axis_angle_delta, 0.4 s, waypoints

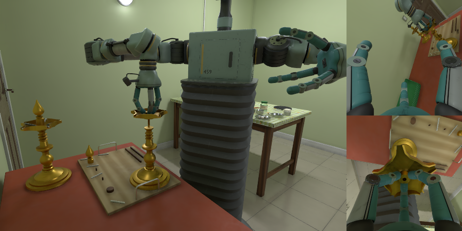R 368 -186 288, 0 0 -100, -75 -67 0, 18, tips 0 -16 144, 15 9 144, -15 8 144. L 411 225 452, 25 -96 -10, -88 -18 -43, 142, tips 0 82 147, 71 -41 147, -71 -41 147. Base. Camera 974 185 459, -88 -40 -25, -41 91 1

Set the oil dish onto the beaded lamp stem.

right position: 0.0 0.0 -0.9; rotation: 0.03 -0.95 0.32 0.1; gripper: 0.3; thumb: 0.0 2.3 -1.4; index: -3.4 -1.5 -2.6; middle: 3.4 -1.5 -2.7
left position: 0.0 0.0 0.0; rotation: 0.54 -0.84 -0.03 0.1
base: 0.0 0.0 0.0
